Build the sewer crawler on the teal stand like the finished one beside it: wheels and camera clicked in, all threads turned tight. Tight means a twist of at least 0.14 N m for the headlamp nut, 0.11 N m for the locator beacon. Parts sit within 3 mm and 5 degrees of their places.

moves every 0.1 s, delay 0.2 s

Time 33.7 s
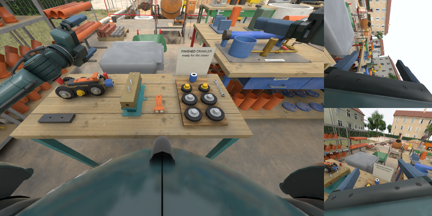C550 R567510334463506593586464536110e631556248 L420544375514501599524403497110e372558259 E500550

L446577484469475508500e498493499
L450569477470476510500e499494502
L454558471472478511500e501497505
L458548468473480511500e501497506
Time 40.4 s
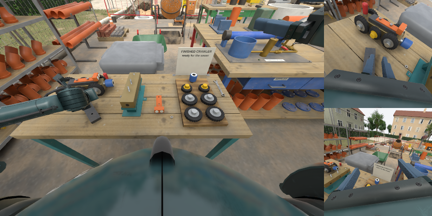C550 R567510334463506593586464536110e631556248 L404597340450561561577500564036e372550263 E500550

L497508497
hold
hold
hold
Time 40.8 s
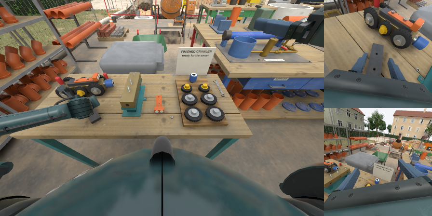C550 R567510334463506593586464536110e631556248 L402601338447561558574500568072e372552263 E500550

L497512504500499500500
L494524507
L494526507500499500500
L496521505
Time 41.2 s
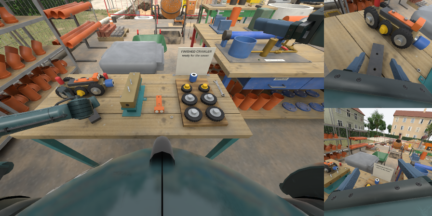C550 R567510334463506593586464536110e631556248 L401607340446561558573500568072e373554264 E500550

L497516504
L497513502
L499507501
hold
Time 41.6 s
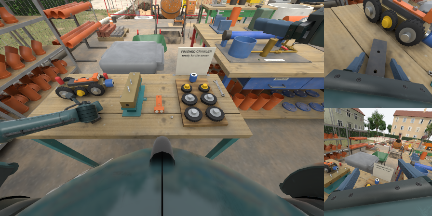C550 R567510334463506593586464536110e631556248 L399614342446561557573500569072e374557265 E500550

L500500500
L500500500500500500460
L500500500500500500460
L500500500500500500460
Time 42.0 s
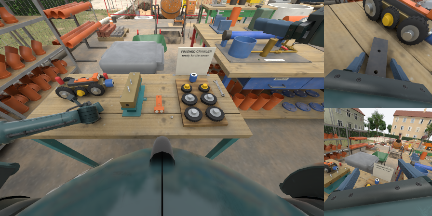C550 R567510334463506593586464536110e631556248 L399615342446561557573500569068e374557265 E500550

L500500500500500500460
L500500500500500500460
L500500500500500500490
L500500500500500500490
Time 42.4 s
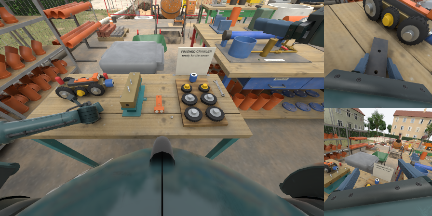C550 R567510334463506593586464536110e631556248 L399615342446561557573500569049e374557265 E500550

L500500500500500500490
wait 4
L500484500
L502468501500501499500
L512454506501507500500
L525450507501515501500
L536454509502521501500
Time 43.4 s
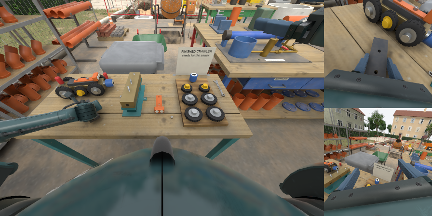C550 R567510334463506593586464536110e631556248 L400607342447563557574500567049e373553264 E500550

L541460511502524500500e499487502
L544463511501526500500e499487503
L543463510501526501500e500488504
L540466508502524500500e501490504
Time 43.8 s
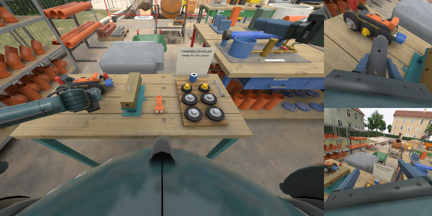C550 R567510334463506593586464536110e631556248 L416590346469563572592500540049e372547264 E500550

L536470507502521500500
L525477505501514500500
L515485503501508500500
L507492501501504500500
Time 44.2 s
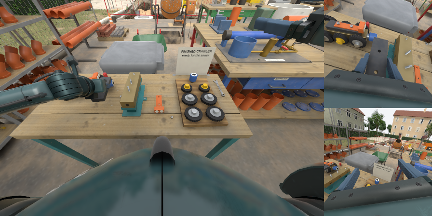C550 R567510334463506593586464536110e631556248 L432577350495562578600500507049e372544266 E500550

hold
hold
hold
L515498508
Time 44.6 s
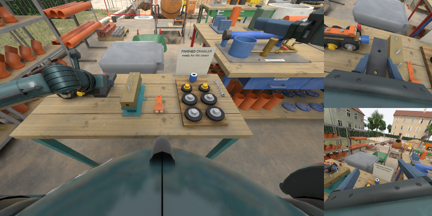C550 R567510334463506593586464536110e631556248 L435575350499562579600500502049e372543267 E500550

L530498516501500500500
L538497520
L536497519
L533499517
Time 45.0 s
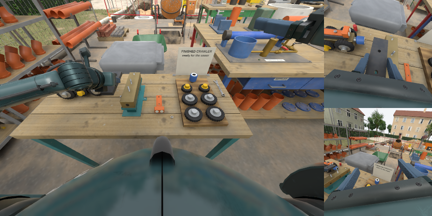C550 R567510334464506593586464536110e631556248 L445575356498562579600500502049e379546278 E500550

L528501514
L517505508
L506507502
L500505498
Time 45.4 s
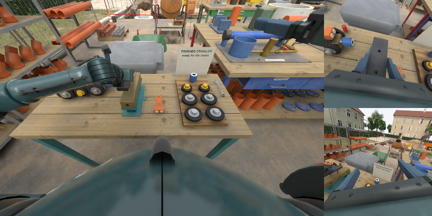C550 R567510334464506593586464536110e631556248 L456577363499562579600500502049e389548289 E500550

L500500498
hold
hold
hold
hold
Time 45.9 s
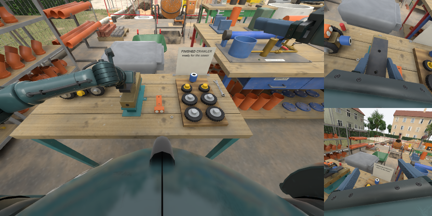C550 R567510334463506593586464536110e631556248 L457579363499562579600500502049e389549289 E500550

hold
L500496499
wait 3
L500499499
L500500499
L500501499501500500500
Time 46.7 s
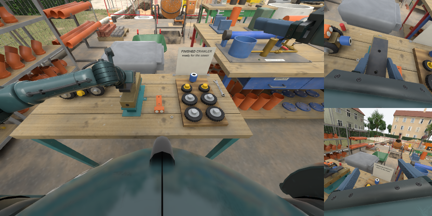C550 R567510334463506593586464536110e631556248 L457579363499562579600500502049e389549289 E500550

L500502499
L500503498
L500502499
L500501499
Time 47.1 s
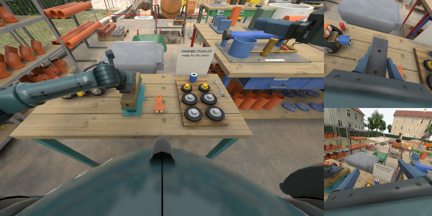C550 R567510334463506593586464536110e631556248 L457580363499561579600500502049e389550289 E500550

hold
hold
hold
L500501499
L500506499
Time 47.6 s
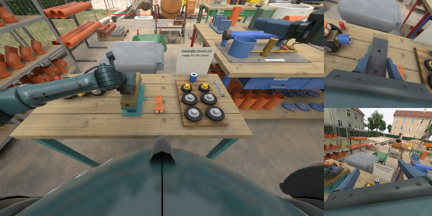C550 R567510334463506593586464536110e631556248 L457581363499561579600500502049e389551289 E500550

L500509499
L500508499
L500505499
L500504498
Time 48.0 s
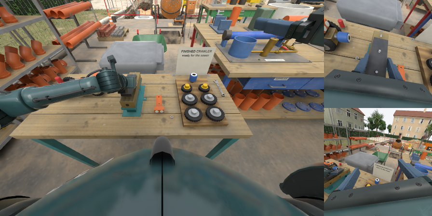C550 R567510334463506593586464536110e631556248 L457586363499561579600500502049e389553288 E500550

hold
hold
hold
L500500500500500500511
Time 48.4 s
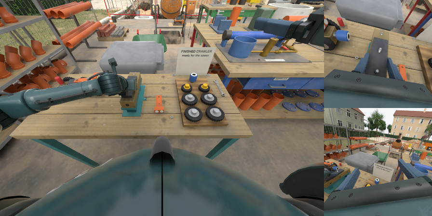C550 R567510334463506593586464536110e631556248 L457587363499561579600500502049e389553288 E500550

hold
hold
hold
L500492497
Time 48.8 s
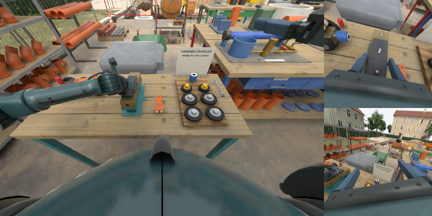C550 R567510334463506593586464536110e631556248 L457587363499561579600500502060e389553288 E500550

L502475493
L510467488500500500515
L524471483
L535482480501499500500e524494522
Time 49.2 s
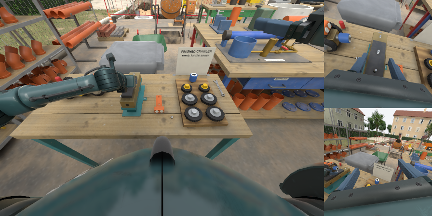C550 R567510334463506593586464536110e631556248 L458578360499561579600500502060e389550289 E500550

L541494478e532498525
L541507478
L537522480
L533532482501499500500
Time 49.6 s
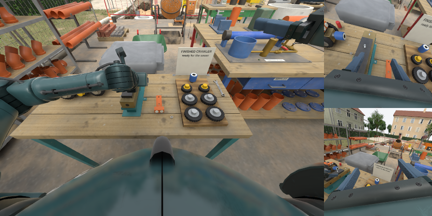C550 R567510334464506593586464536110e631556248 L477576350498560580600500503075e402550299 E500550

L529537484
L526538486
L523536488
L517528490
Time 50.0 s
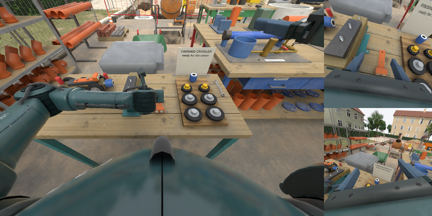C550 R567510334463506593586464536110e631556248 L488590344497560580600500504075e415559303 E500550

L511518493500500500500
L506509497
hold
hold
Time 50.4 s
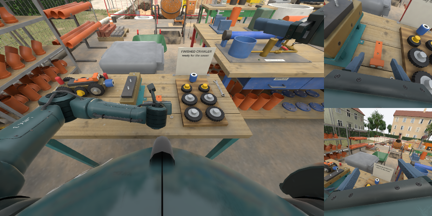C550 R567510334463506593586464536110e631556248 L494599341497560580600500504075e421565304 E500550

L500500500
hold
hold
hold
L500501500
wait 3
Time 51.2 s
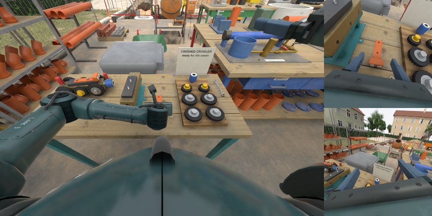C550 R567510334463506593586464536110e631556248 L494600341497560580600500504075e421565303 E500550

L501513505500499500500
L502525510500498500500
L502527510
L501521507
L500517505
